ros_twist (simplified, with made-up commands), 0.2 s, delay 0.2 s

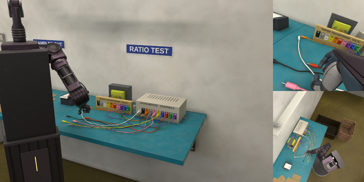R 214 -332 67, 35 18 -92, 51 -86 2, 9, tips 14 24 90, 14 55 91, 6 36 62, -8 34 55, -18 33 50. Base. Camera -1385 -18 724, 87 -40 -30, -42 -91 0

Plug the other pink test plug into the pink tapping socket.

twist: {linear: {x: -0.001, y: 0.025, z: -0.031}, angular: {x: 0.06, y: -0.03, z: 0.15}}
gripper: {position: 0.009}
thumb: {thumb_x: 0.000, thumb_y: 0.000, thumb_z: 0.000}
index: {index_x: 0.000, index_y: 0.000, index_z: 0.000}
middle: {middle_x: 0.000, middle_y: 0.000, middle_z: 0.000}
ring: {ring_x: 0.000, ring_y: 0.000, ring_z: 0.000}
little: {little_x: 0.000, little_y: 0.000, little_z: 0.000}
cmd_vel: {linear: {x: 0.000, y: 0.000}, angular: {z: 0.00}}
